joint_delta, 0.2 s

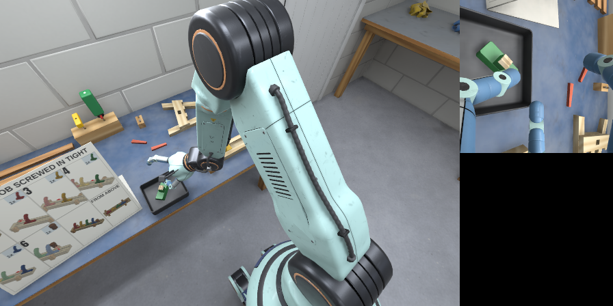R joints -7 34 129 134 40 -110, 469 181 119, 51 54 -68, 86 -37 35, 64, tips 0 -29 146, 54 31 147, -25 14 146. Torso joints 280. Base. Camera 34 173 760, 49 -30 -82, -51 -86 0

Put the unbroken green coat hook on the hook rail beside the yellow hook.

R544467488436433606501t500499500i500500500m500500500 B500500500
